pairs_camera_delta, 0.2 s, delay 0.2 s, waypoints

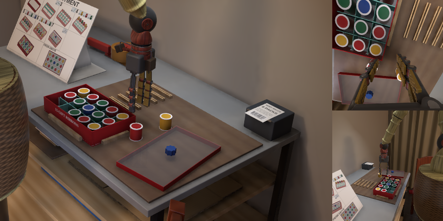R -90 -26 1709, -8 87 49, 51 -39 77, 53. Base. Camera 913, 7 -87 -49

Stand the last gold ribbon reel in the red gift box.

position x=+79 y=+4 z=+7 rotation rx=-1.0 ry=+13.6 rz=+6.9 | base forward=+1 left=+0 turn_left=+0.0
